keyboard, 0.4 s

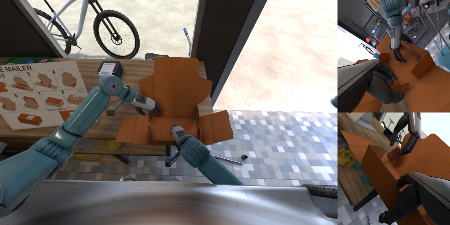R 36 578 212, -1 100 4, -25 -4 97, 78, tips 15 1 125, 22 94 126, 4 94 125. L -94 507 318, 0 99 13, -100 0 5, 34, tips 15 -22 124, 21 -71 126, 4 -70 126. Base. Head 1 57. Camera 593, 0 84 54, 100 0 0

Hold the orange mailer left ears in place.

R> x1 thumb 0 1 -1 L> d1 f29 x13 thumb 0 -4 0 index 0 8 0 middle 0 6 0
